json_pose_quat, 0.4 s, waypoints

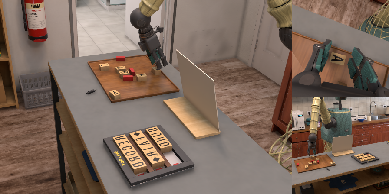R 438 -636 64, -42 5 -91, 10 99 0, 52. Base. Camera 1303 589 752, -47 -72 -51, -85 53 4
{"arm": {"position": [0.438, -0.636, 0.064], "rotation": [0.216, -0.050, -0.975, -0.013], "gripper": 0.052}, "base": [0.000, 0.000, 0.000]}

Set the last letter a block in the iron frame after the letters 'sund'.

{"arm": {"position": [0.439, -0.635, 0.048]}, "base": [0.000, 0.000, 0.001]}
